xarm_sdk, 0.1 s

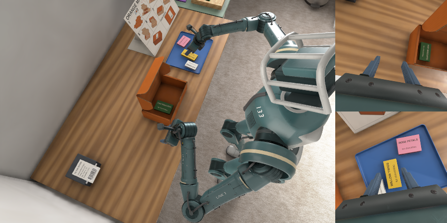R 531 -369 63, 41 -8 -91, -19 -98 0, 56. L 454 188 136, 50 -1 -86, -1 -100 0, 60. Base. Camera 266 474 1171, 20 -35 -91, -93 -37 -6
right.set_servo_cartesian([530.8, -368.9, 63.5, 179.8, -24.7, -10.6])
right.set_gripper_position(432)
left.set_servo_cartesian([453.9, 188.3, 136.1, 179.9, -30.2, -0.7])
left.set_gripper_position(462)
base.move(0.0, 0.0, 0.0)

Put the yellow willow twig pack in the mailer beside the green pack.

right.set_servo_cartesian([530.1, -368.6, 60.1, 179.7, -25.3, -11.0])
left.set_servo_cartesian([454.0, 188.2, 136.3, 179.9, -30.2, -0.7])
base.move(-0.1, 0.0, 0.0)
